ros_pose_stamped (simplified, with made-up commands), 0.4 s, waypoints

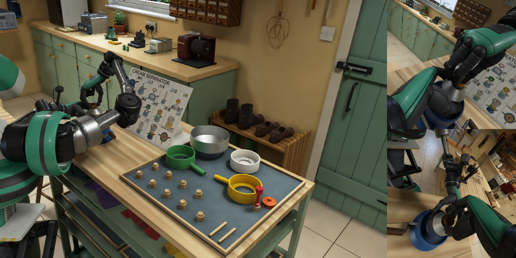R 558 -198 168, 0 -1 -100, -26 97 0, 23, tips 15 26 124, 23 64 124, 6 64 124, -10 40 64, -21 40 58. L 557 -200 118, 8 -89 -45, -100 -9 1, 62, tips 16 -9 124, 25 -86 126, 6 -87 125, -11 -43 56, -22 -42 51. Base. Camera -787 -568 738, 89 -6 -45, -4 -100 5
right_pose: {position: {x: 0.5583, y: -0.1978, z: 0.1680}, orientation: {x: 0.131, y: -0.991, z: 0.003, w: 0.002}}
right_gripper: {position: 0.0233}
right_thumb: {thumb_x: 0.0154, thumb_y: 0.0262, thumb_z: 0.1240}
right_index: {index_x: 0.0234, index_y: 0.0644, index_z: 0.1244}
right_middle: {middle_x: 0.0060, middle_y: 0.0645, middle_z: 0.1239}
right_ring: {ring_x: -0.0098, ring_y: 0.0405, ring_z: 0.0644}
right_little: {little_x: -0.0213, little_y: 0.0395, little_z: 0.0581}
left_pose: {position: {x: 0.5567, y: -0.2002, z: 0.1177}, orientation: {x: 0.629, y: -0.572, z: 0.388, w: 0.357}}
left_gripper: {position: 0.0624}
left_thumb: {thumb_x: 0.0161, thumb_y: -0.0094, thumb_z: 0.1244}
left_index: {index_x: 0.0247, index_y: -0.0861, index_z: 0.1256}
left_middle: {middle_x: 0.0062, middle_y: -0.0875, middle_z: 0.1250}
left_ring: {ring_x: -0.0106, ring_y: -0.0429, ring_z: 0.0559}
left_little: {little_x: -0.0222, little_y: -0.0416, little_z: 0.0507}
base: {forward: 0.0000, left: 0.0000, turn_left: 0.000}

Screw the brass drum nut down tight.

right_pose: {position: {x: 0.5588, y: -0.1999, z: 0.1695}, orientation: {x: -0.328, y: -0.945, z: 0.000, w: 0.004}}
right_gripper: {position: 0.0063}
right_thumb: {thumb_x: 0.0185, thumb_y: 0.0526, thumb_z: 0.1148}
right_index: {index_x: 0.0215, index_y: 0.0533, index_z: 0.1212}
right_middle: {middle_x: 0.0056, middle_y: 0.0534, middle_z: 0.1199}
right_ring: {ring_x: -0.0098, ring_y: 0.0404, ring_z: 0.0599}
right_little: {little_x: -0.0205, little_y: 0.0396, little_z: 0.0546}
left_pose: {position: {x: 0.5566, y: -0.2012, z: 0.1160}, orientation: {x: 0.631, y: -0.572, z: 0.388, w: 0.353}}
left_gripper: {position: 0.0474}
left_thumb: {thumb_x: 0.0145, thumb_y: -0.0337, thumb_z: 0.1205}
left_index: {index_x: 0.0228, index_y: -0.0737, index_z: 0.1243}
left_middle: {middle_x: 0.0061, middle_y: -0.0747, middle_z: 0.1231}
left_ring: {ring_x: -0.0103, ring_y: -0.0428, ring_z: 0.0557}
left_little: {little_x: -0.0218, little_y: -0.0417, little_z: 0.0506}
base: {forward: 0.0000, left: -0.0001, turn_left: 0.000}
